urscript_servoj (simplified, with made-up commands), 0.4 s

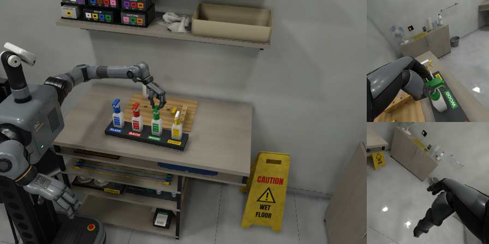R joints -32 78 67 135 92 -89 28, 391 -410 1210, 0 0 -100, 100 0 0, 96, tips 17 -13 122, 29 106 123, 6 107 125, -18 107 121. L joints -11 75 20 115 88 -62 15, 518 413 1053, 2 -30 -95, -99 10 -5, 14, tips 17 -30 123, 25 -62 125, 6 -61 124, -14 -43 56. Torso joints 679. Base. Camera 861 -987 2051, -11 79 -61, 99 16 4
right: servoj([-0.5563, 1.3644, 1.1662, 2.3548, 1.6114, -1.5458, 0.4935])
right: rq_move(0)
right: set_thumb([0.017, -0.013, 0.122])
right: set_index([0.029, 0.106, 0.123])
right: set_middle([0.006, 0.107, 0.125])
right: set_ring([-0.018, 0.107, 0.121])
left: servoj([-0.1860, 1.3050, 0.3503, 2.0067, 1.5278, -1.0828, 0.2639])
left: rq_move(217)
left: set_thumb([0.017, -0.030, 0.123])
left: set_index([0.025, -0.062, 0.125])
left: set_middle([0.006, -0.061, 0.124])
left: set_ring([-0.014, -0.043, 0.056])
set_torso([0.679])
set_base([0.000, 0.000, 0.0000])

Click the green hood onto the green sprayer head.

right: servoj([-0.5570, 1.3620, 1.1663, 2.3555, 1.6108, -1.5457, 0.4921])
left: servoj([-0.1794, 1.3190, 0.3620, 2.0013, 1.5354, -1.1031, 0.2650])
left: rq_move(205)
left: set_thumb([0.017, -0.028, 0.123])
left: set_index([0.025, -0.064, 0.125])
left: set_middle([0.006, -0.064, 0.125])
left: set_ring([-0.013, -0.042, 0.057])
